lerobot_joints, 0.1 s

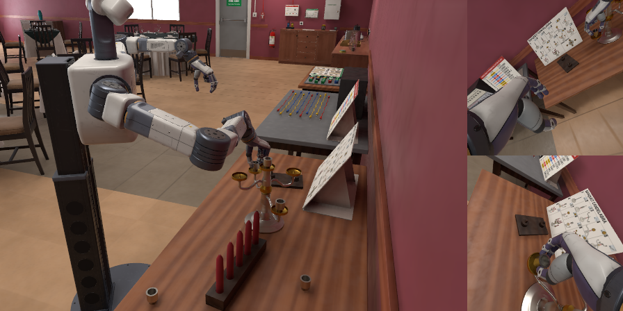R joints 71 35 -86 102 47 -59 47, 571 -59 177, -1 0 -100, 88 47 -1, 22, tips 15 28 124, 24 66 125, 6 65 124, -10 42 56, -22 42 51. L joints 39 104 -33 120 106 -54 -4, 429 400 373, 0 0 -100, -91 42 0, 55, tips 15 -12 125, 24 -82 125, 6 -82 126, -10 -40 66, -21 -39 59. Torso joints 721. Base. Camera 223 -1291 769, 19 90 -40, 98 -20 2
{"right_j1.pos": 70.8, "right_j2.pos": 35.4, "right_j3.pos": -85.8, "right_j4.pos": 102.2, "right_j5.pos": 47.4, "right_j6.pos": -59.2, "right_j7.pos": 47.0, "right_grip.pos": 23, "right_thumb_x.pos": 15.3, "right_thumb_y.pos": 28.1, "right_thumb_z.pos": 123.8, "right_index_x.pos": 23.7, "right_index_y.pos": 65.9, "right_index_z.pos": 125.1, "right_middle_x.pos": 5.9, "right_middle_y.pos": 65.1, "right_middle_z.pos": 124.5, "right_ring_x.pos": -9.9, "right_ring_y.pos": 42.1, "right_ring_z.pos": 56.4, "right_little_x.pos": -22.0, "right_little_y.pos": 41.8, "right_little_z.pos": 51.4, "left_j1.pos": 39.4, "left_j2.pos": 104.2, "left_j3.pos": -32.8, "left_j4.pos": 119.9, "left_j5.pos": 105.7, "left_j6.pos": -54.0, "left_j7.pos": -4.3, "left_grip.pos": 58, "left_thumb_x.pos": 14.7, "left_thumb_y.pos": -12.1, "left_thumb_z.pos": 124.7, "left_index_x.pos": 24.1, "left_index_y.pos": -82.2, "left_index_z.pos": 125.4, "left_middle_x.pos": 6.4, "left_middle_y.pos": -82.4, "left_middle_z.pos": 125.6, "left_ring_x.pos": -10.2, "left_ring_y.pos": -40.4, "left_ring_z.pos": 66.0, "left_little_x.pos": -21.2, "left_little_y.pos": -39.4, "left_little_z.pos": 59.2, "t1.pos": 720.9, "forward.pos": 0.0, "left.pos": 0.0, "turn_left.pos": 0.0}

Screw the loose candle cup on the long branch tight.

{"right_j1.pos": 67.9, "right_j2.pos": 29.4, "right_j3.pos": -83.2, "right_j4.pos": 103.0, "right_j5.pos": 35.3, "right_j6.pos": -78.9, "right_j7.pos": 74.6, "right_grip.pos": 7, "right_thumb_x.pos": 17.2, "right_thumb_y.pos": 46.1, "right_thumb_z.pos": 118.8, "right_index_x.pos": 21.7, "right_index_y.pos": 54.9, "right_index_z.pos": 122.1, "right_middle_x.pos": 5.9, "right_middle_y.pos": 57.1, "right_middle_z.pos": 121.5, "right_ring_x.pos": -9.9, "right_ring_y.pos": 42.4, "right_ring_z.pos": 56.0, "right_little_x.pos": -21.5, "right_little_y.pos": 41.3, "right_little_z.pos": 51.8, "left_j1.pos": 39.3, "left_j2.pos": 104.1, "left_j3.pos": -32.7, "left_j4.pos": 119.8, "left_j5.pos": 105.7, "left_j6.pos": -54.1, "left_j7.pos": -4.3, "left_grip.pos": 58, "left_thumb_x.pos": 14.6, "left_thumb_y.pos": -12.1, "left_thumb_z.pos": 124.8, "left_index_x.pos": 24.1, "left_index_y.pos": -82.3, "left_index_z.pos": 125.3, "left_middle_x.pos": 6.3, "left_middle_y.pos": -82.4, "left_middle_z.pos": 125.6, "left_ring_x.pos": -10.3, "left_ring_y.pos": -40.3, "left_ring_z.pos": 66.0, "left_little_x.pos": -21.6, "left_little_y.pos": -39.4, "left_little_z.pos": 58.5, "t1.pos": 720.9, "forward.pos": 0.0, "left.pos": 0.0, "turn_left.pos": 0.0}
